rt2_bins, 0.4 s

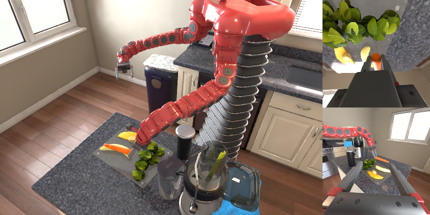R 637 -64 270, 10 99 -7, 99 -10 -3, 80. L 684 405 110, 38 -27 -89, 60 80 1, 28. Camera 730 1139 983, -20 -75 -63, -97 26 0

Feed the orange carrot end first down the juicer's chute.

0 128 127 128 128 128 128 0 130 159 182 169 115 119 192
